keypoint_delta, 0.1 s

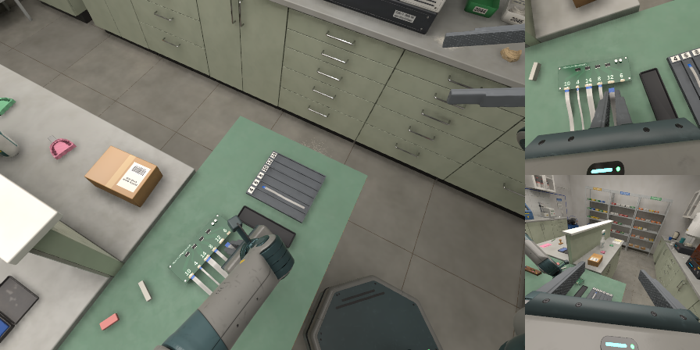R 334 326 388, -93 29 23, 23 -2 97, 128. L -64 772 186, -36 89 28, 63 0 78, 12. Camera 816, 2 88 47, 100 -3 0

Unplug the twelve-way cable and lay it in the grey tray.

R500500500499500500499500500 L500489499498501497503501504
